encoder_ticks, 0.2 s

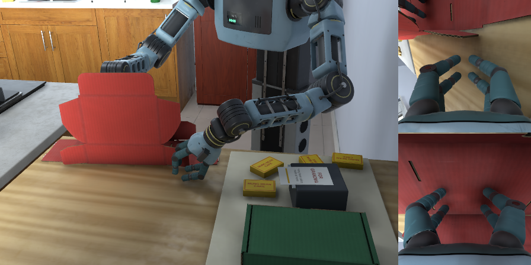R joints 44 11 -40 68 36 -87 -98, 579 -98 21, 16 12 -98, -63 78 0, 64, tips 18 -40 130, 19 40 130, -19 40 131, -19 -40 131. L joints 30 31 -29 80 71 -70 -41, 558 149 33, 23 -60 -76, -49 61 -63, 13, tips 19 14 131, 19 -14 131, -19 -14 131, -19 15 131. Torso joints 756. Base. Camera 1214 876 616, -63 -64 -44, -70 72 -3
2552,2175,1590,2822,2454,1059,938,64,18,-40,130,19,40,130,-19,40,131,-19,-40,131,2387,2396,1717,2960,2854,1256,1585,13,19,14,131,19,-14,131,-19,-14,131,-19,15,131,756,0,0,2048

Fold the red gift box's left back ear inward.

2543,2176,1589,2814,2451,1077,935,64,19,-40,132,19,41,131,-19,40,131,-19,-40,131,2366,2395,1709,3003,2835,1269,1616,13,19,15,131,19,-15,131,-19,-14,131,-19,15,131,755,0,0,2048
